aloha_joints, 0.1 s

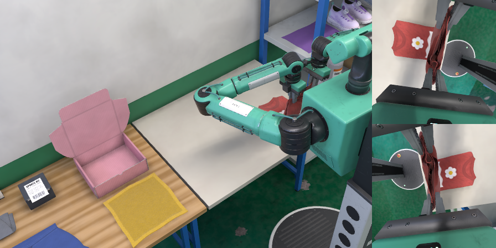R joints 81 44 -72 138 93 -95 -2, 374 -126 1040, 0 15 -99, 100 9 2, 8. L joints 82 20 -76 129 88 -96 23, 365 -10 1039, 2 -14 -99, -100 -9 -1, 9. Torso joints 646. Base. Camera -656 995 2243, 66 -31 -69, -50 -86 -9
[1.436, 0.343, -1.324, 2.247, 1.531, -1.683, 0.398, 0.08, 1.408, 0.774, -1.250, 2.403, 1.632, -1.651, -0.042, 0.08, 0.646, 0.000, 0.000, 0.000]

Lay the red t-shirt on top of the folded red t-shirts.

[1.432, 0.303, -1.337, 2.219, 1.519, -1.679, 0.410, 0.05, 1.393, 0.827, -1.243, 2.417, 1.631, -1.646, -0.082, 0.08, 0.646, 0.000, 0.000, 0.000]
